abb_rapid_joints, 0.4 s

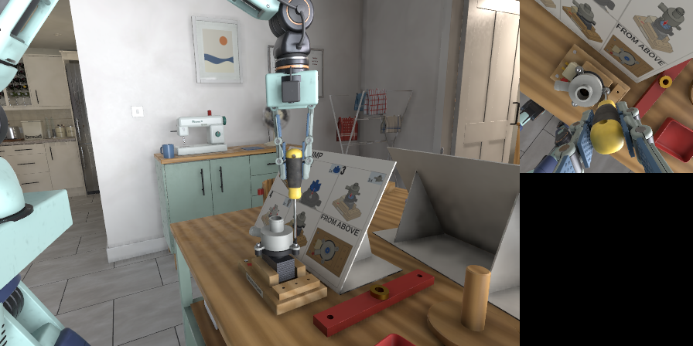R joints -5 29 -1 89 1 61 117, 559 39 266, 1 0 -100, 92 -40 0, 30. Torso joints 370. Base. Camera 362 -501 374, 22 95 -20, 97 -23 -4
MoveAbsJ [-4.7,29.1,-0.9,89.4,0.8,61.1,117.2], vmax, fine, tool0;
g_MoveTo 30.2;
Set_torso [369.9];
Set_base [0.0,0.0,0.0];

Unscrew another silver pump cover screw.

MoveAbsJ [3.6,29.4,10.7,89.6,-5.7,61.6,66.1], vmax, fine, tool0;
g_MoveTo 21.4;
Set_torso [369.0];
